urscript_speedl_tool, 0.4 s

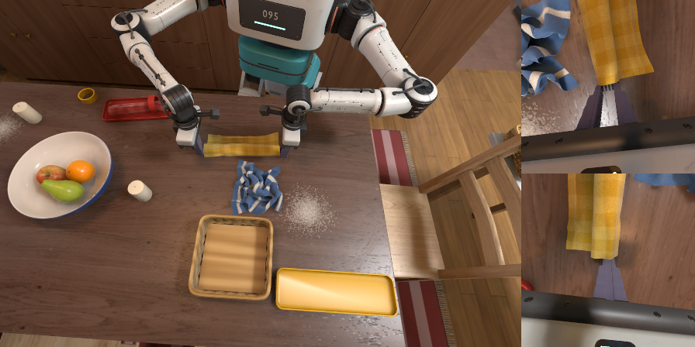R -202 739 435, 0 100 0, -6 0 -100, 0. L 95 738 437, -4 100 0, 5 0 100, 21. Base. Camera 754, 2 90 43, 100 -2 0

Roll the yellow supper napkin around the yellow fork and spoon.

speedl(in_tool([0.000, 0.000, 0.000, 0.00, 0.00, 0.00]), a=5) # right
rq_move(254) # right
speedl(in_tool([0.009, -0.001, 0.001, 0.00, -0.03, 0.00]), a=5) # left
rq_move(219) # left
set_base([0.000, 0.000, 0.000])
